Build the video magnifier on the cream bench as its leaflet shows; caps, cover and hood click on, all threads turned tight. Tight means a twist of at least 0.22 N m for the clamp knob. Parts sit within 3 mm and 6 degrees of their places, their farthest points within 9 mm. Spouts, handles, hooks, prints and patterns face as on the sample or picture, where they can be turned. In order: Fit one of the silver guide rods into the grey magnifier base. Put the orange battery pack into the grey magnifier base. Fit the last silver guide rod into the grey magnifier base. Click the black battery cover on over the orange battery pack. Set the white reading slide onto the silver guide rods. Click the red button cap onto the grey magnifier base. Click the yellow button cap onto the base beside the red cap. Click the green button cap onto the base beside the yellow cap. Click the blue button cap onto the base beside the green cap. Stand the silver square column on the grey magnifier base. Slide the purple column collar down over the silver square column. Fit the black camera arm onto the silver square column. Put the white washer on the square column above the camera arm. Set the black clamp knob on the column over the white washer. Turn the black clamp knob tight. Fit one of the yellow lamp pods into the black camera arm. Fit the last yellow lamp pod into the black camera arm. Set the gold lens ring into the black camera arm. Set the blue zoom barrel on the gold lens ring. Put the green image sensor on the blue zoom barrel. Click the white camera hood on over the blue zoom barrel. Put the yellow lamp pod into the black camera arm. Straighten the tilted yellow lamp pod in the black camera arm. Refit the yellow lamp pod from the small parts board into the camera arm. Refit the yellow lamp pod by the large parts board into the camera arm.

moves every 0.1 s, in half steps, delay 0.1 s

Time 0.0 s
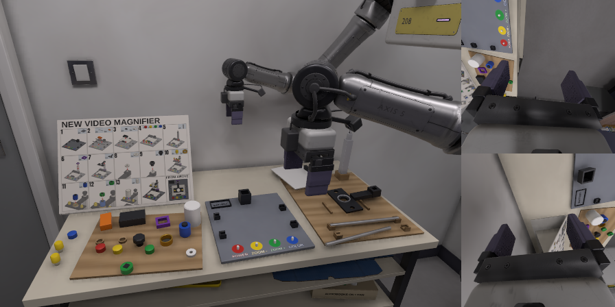C524 R502579508500600500520500402094e578548536 L535567372500600500520500402094e613535352

hold
R500494500 L500494500
R500480500e500482500 L500480500e500482500
R500464500e500464500 L500464500e500464500
R497454499e500456500 L499456498e500456500
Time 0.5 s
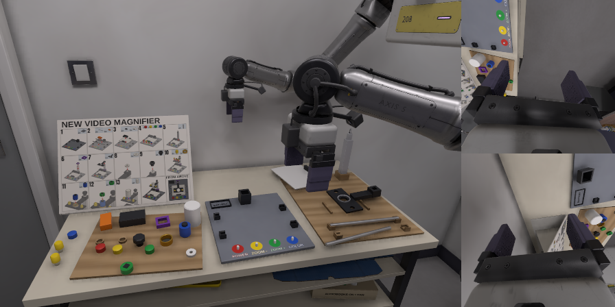C524 R502576508500600500520500402094e577547536 L535564372500600500520500402094e613533352

R500456500e500458500 L500456500e500458500
R500462500e500460500 L500462500e500460500
R500476500e502468499 L500474500e501468502
hold
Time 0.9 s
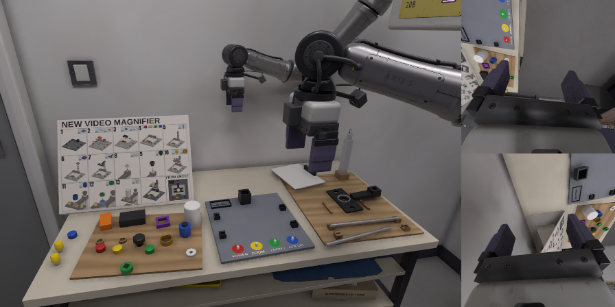C524 R502567508500600500520500402094e577537536 L535555372500600500520500402094e613524352

hold
hold
hold
hold
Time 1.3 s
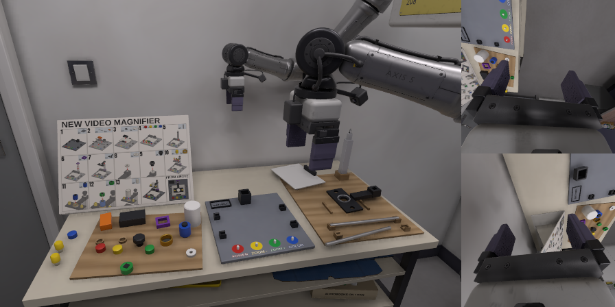C524 R502567508500600500520500402094e578535536 L535555372500600500520500402094e613522352

R515500497 L513506506500502500500
R535502491 L529514512500506500500
R565506486 L554526520500510500500
R588508481 L571534528500514500500
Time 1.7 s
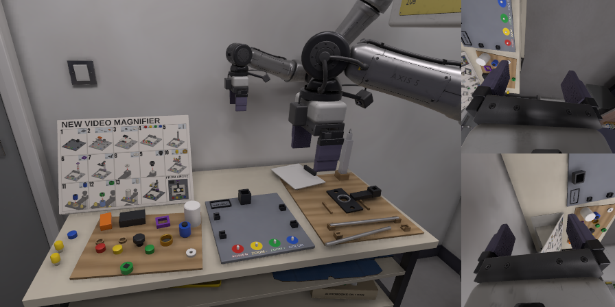C524 R507567507500600500520500402094e580537536 L539557374500600500517500401094e616523352

R602510477 L584540534500518500500
R606512476 L590542535500518500500
R607510473 L591544534500518500500
R608510475 L590544535500518500500
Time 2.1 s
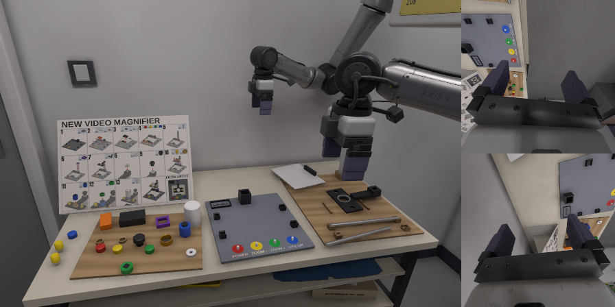C524 R530569502500600500520500402094e597545538 L558565381500600499504499400094e630527349

R607510473 L591542536502518499500
R606510476 L591542536502520499500
R606510476 L590542535500520500500
R607510473 L591544536500518500500
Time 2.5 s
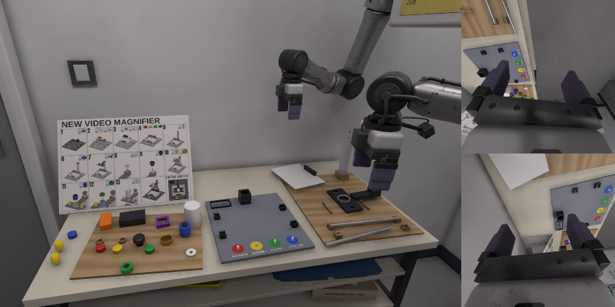C524 R553571496500600500520500402094e615550539 L578575389500600500489500401094e646529346

R607510473 L591544536500518500500
R607510473 L590542535500518500500
R608510475 L590542535500518500500
R608510475 L591542536502518499500
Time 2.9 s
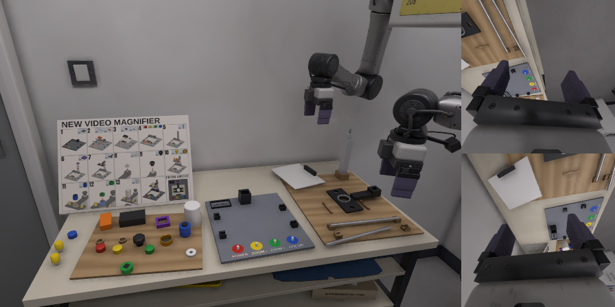C524 R577573490500600500520500402094e634551541 L598584397499600500475499403094e659528346

R606510476 L591542536501518497500
R605510474 L591542534499518498500
R605510474 L588542533500518500500
R603508475 L586540532500518500500
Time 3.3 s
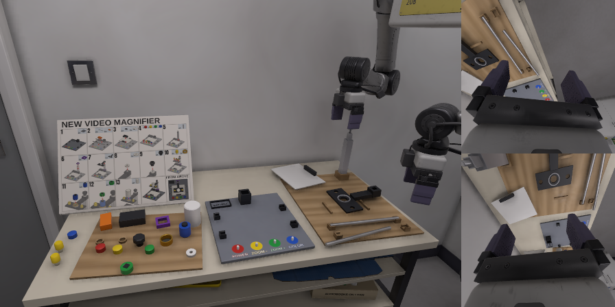C524 R601575485500600500520500402094e653548542 L618594405500600500462500408094e671527347

R590508480 L574534528500516500500
R573506483 L560528526500512500500
R551504486 L540520517500508500500
R531504492 L525512510
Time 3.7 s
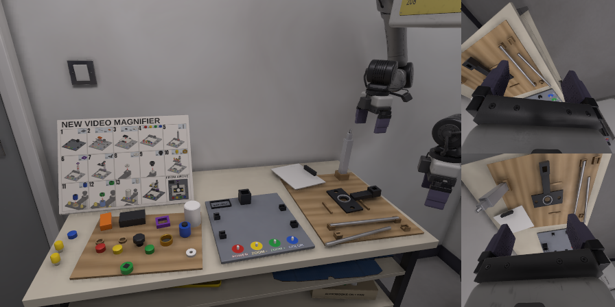C524 R619577481500600500520500402094e668543544 L633601411500600500452500412094e679527349

R512502497 L509506503500502500500
L503502501
hold
hold
hold
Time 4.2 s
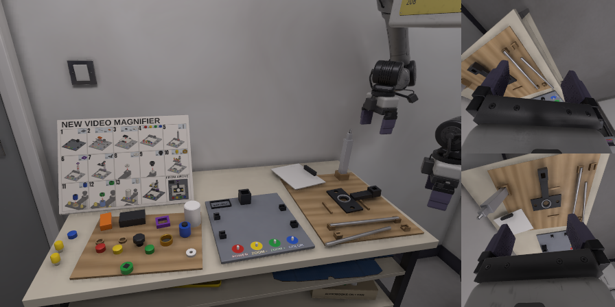C524 R622577480500600500520500402094e671541545 L635602411500600500451500413094e681527350

hold
B502500496
B505500490
B508500483
B512500476
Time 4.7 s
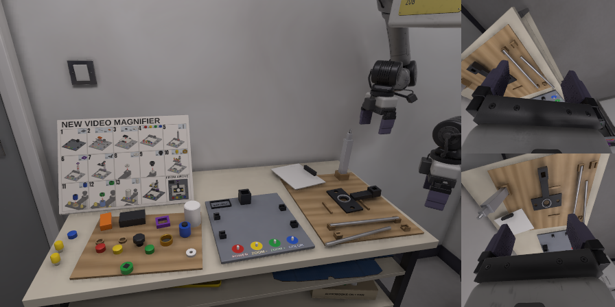C524 R621577480500600500518500402094e671541544 L633602411500600500449500414094e678527349

B516500469
B520501463
B523502457
B526503451
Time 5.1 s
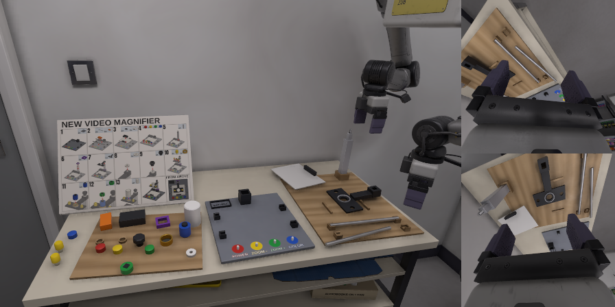C524 R615577482500600500508500400094e671541541 L620602412500600499441500419094e661527346

B530504445
B534506440
B538508435
B541511431
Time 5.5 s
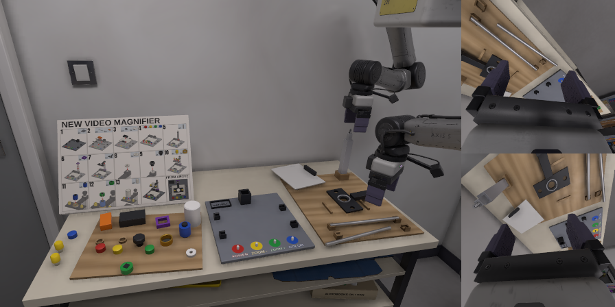C524 R604577484500600500490500400094e670541533 L597602414500600499428500431094e628527343

B543514427
B545517424
B546521422
B546525420
